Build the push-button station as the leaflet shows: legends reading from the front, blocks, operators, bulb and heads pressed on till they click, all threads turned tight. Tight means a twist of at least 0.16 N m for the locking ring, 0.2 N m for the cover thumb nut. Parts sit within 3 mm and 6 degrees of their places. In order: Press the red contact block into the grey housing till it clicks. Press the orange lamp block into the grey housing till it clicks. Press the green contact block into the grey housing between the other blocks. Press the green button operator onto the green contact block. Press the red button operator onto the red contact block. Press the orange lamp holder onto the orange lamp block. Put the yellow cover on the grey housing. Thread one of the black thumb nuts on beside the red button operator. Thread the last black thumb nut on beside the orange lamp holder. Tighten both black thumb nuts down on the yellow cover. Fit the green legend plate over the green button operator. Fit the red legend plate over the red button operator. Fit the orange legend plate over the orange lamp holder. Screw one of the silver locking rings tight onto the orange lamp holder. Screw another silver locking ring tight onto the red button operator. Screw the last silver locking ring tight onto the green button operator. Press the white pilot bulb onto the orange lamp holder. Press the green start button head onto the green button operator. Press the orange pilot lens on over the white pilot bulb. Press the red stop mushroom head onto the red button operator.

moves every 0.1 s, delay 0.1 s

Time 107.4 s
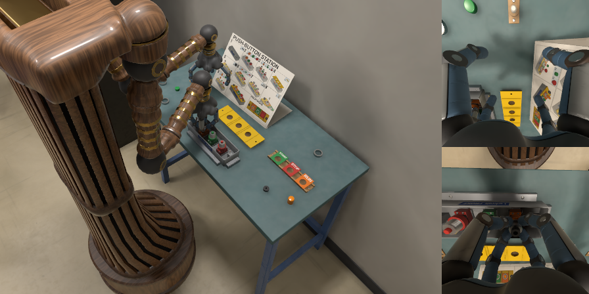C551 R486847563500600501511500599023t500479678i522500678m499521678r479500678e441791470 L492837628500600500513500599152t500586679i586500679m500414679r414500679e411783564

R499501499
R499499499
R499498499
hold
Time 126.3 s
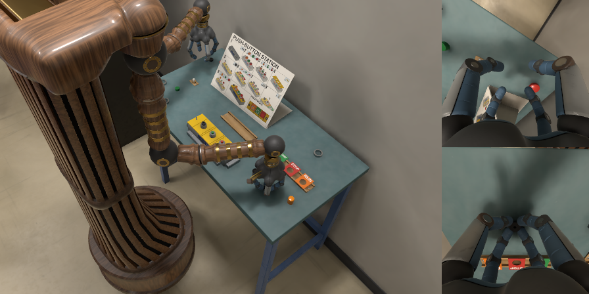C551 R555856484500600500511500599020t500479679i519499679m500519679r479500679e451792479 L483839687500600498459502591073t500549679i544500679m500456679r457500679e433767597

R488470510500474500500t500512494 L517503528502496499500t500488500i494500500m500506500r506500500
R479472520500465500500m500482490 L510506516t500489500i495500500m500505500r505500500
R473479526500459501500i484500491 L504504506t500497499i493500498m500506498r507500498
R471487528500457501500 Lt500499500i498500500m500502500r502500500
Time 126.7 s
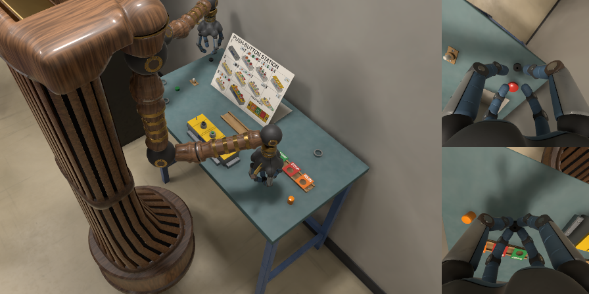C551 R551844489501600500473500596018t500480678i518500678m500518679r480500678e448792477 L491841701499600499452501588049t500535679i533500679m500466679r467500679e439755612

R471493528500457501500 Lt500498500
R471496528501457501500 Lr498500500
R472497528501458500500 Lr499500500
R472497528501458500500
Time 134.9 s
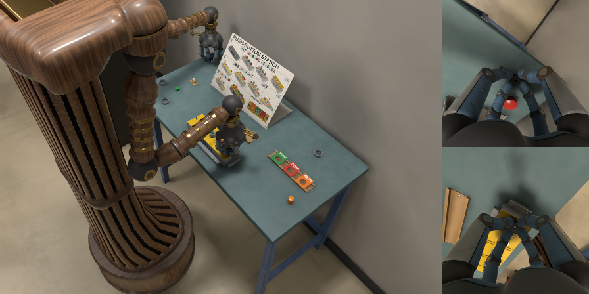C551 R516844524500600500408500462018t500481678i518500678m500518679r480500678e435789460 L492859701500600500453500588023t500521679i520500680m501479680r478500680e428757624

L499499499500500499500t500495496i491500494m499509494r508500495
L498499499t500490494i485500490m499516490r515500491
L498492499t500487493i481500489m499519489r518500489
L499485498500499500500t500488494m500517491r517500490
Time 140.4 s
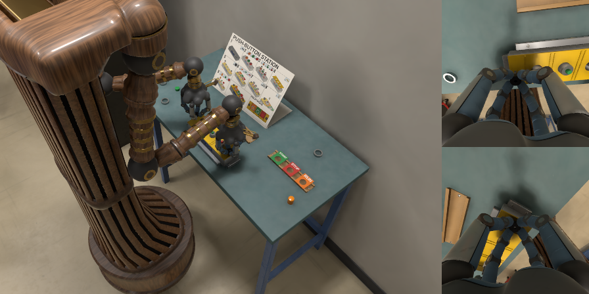C551 R516844524500600500408500462018t500481678i518500678m500518679r480500678e435789460 L477839574500600500598500478019t500519678i518500679m501481678r480500678e376792572

L499505501
L499505500
L499505500
L499504500
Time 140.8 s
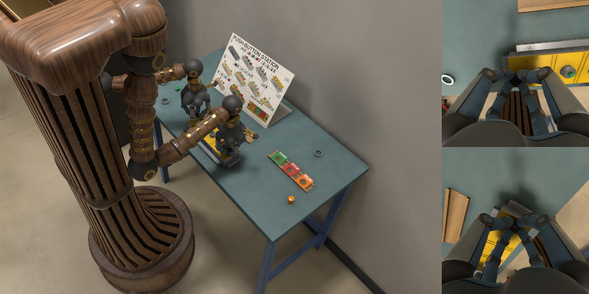C551 R516844524500600500408500462018t500481678i518500678m500518679r480500678e435789460 L477841574500600500598500479019t500519678i518500679m501481678r480500678e375792572

L499504500
L499505500
L499505500
L499504500
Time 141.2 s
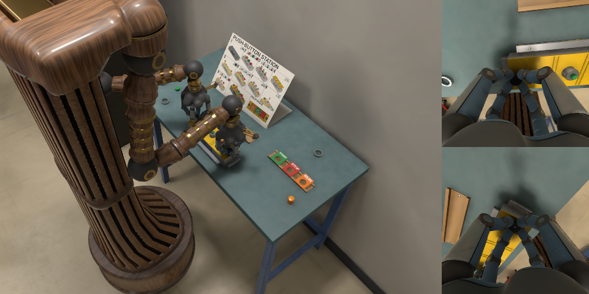C551 R516844524500600500408500462018t500481678i518500678m500518679r480500678e435789460 L477844574500600500598500479019t500519678i518500679m501481678r480500678e375792572

hold
hold
R499500499499510500500 L499500500500510499500
R499500499499521500500 L499500500500521500500
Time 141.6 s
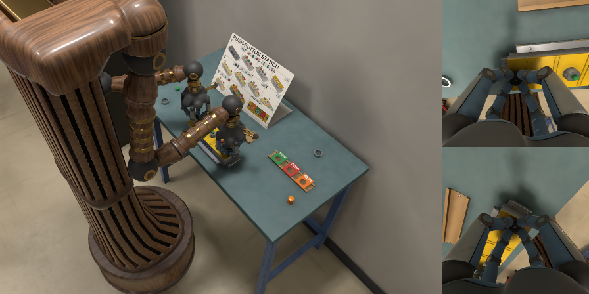C551 R516844524500600500407500464018t500481678i518500678m500518679r480500678e435789460 L477844574500600500597500477019t500519678i518500679m500481678r480500678e374792572

R499500499500532500500 L498500500500532500500
R499500499500542500500 L498500500500541500500
R499500499499546500500 L499500500500545500500
R499500499499546500500t499511494i486501493m499482490r517498491 L499501500500546500500
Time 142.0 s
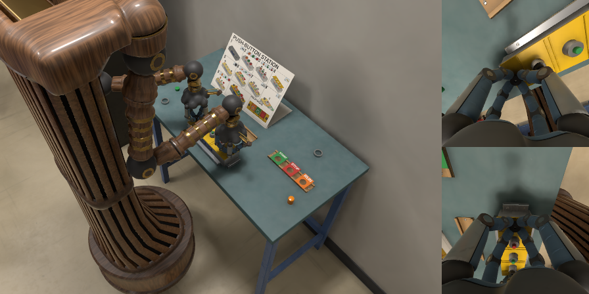C551 R516844524500600500401500517018t500481678i518499678m501519679r480501678e433789463 L477844574500600499572500430019t500519678i518500679m500481678r480500678e374792572

R499500499500546500500 L498500500500546499500
R499500498500547500500 L498500500500545500500
R499500498500547500500 L498501500501545500500
R500500499500547500500 L498500500500545500500
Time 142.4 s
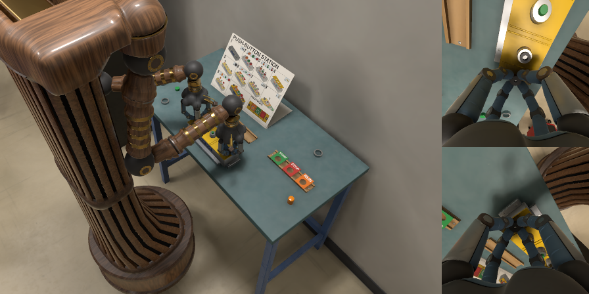C551 R516844524499600500436499577018t500481678i519500678m501519679r480500678e431790466 L477844574500600499509499400019t500519678i518500679m501481678r480500678e374792572

R499500499499546500500 L498500500500545500500
R499500498499546500500 L498501500500545500500
R499500498500547500500 L498500501500545500500
R499500498500547500500 L498500501501545500500
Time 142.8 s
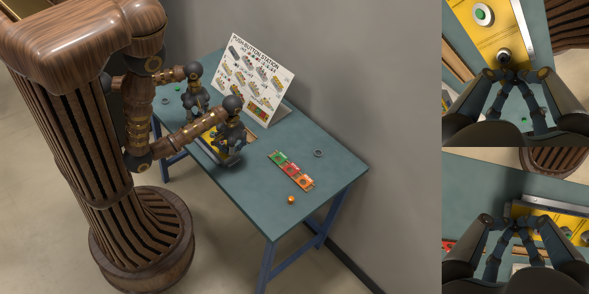C551 R516844524500600500502500600018t500481678i519500678m501519679r481501678e429790470 L477844574500600499442499418019t500519678i519500679m501481678r480500678e374792572

R499500499500546500500t499511494i485501492m497481490r517497491 L498501501501545500500
R499500499500546500500e495500512 L498500501500545500500
R499500499500547501500 L499500501500545500500
R499500499500547500500 L499501501501546500500
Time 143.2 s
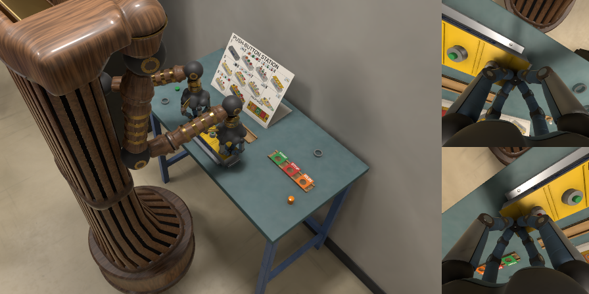C551 R516844524500600501567499574018t500481678i519500679m501519679r481500678e426790474 L477844574500600499403500475019t500519678i519500679m501481678r480500678e374792572

R499500499499546500500 L499500501501545500500
R499500499500546500500 L499500501500545500500i482499490m499515492r516501491
R499500499500547500500 L499501501500545500500
R499500499500546500500 L499500501501545500500
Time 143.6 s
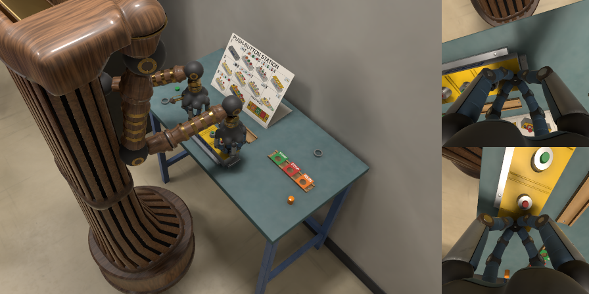C551 R516844524500600501599500511018t500481678i519499679m501518679r481500678e424789478 L477844574500600499410500544019t500519678i519500679m501481678r480500678e375792572

R499500499500546500500 L499500501501545500500
R499500499500546500500 L499500500500545500500
R499500499500546500500 L499500500500545500500
R499500500500546500500e495498515 L499500500500545499500
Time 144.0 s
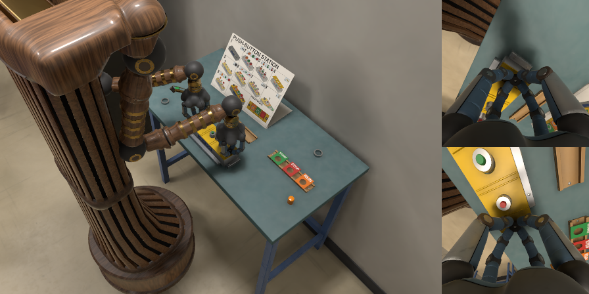C551 R517844524500600501582500443018t500480678i519499679m501518679r481499678e422789482 L477844574499600500460500592019t500519678i519499679m500480679r480500678e375792572

R499500500500546500500 L499500500500546499500
R499500500500546500500 L499500500501546500500
R499500500500546500500 L499500500501545500500
R499500500500546500500 L499500500500545500500
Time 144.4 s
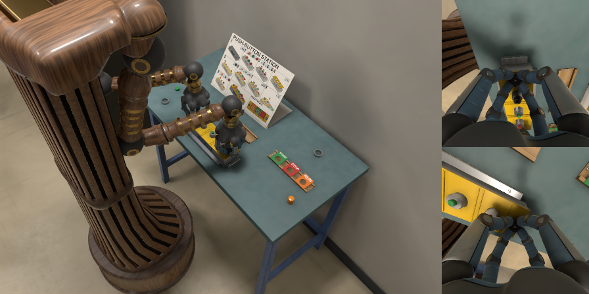C551 R516844524501600501524500403018t500480678i519499678m501518679r481499678e419788488 L477844574500600501529500596019t500519678i518499679m500480679r480500678e375792572

R499500500500545500500 L499500500500545500500
R499500500500545500500 L499500500500545499500e499500504
R499500500500546500500 L499500500500543499500
R499500500500548500500 L499500500500544500500
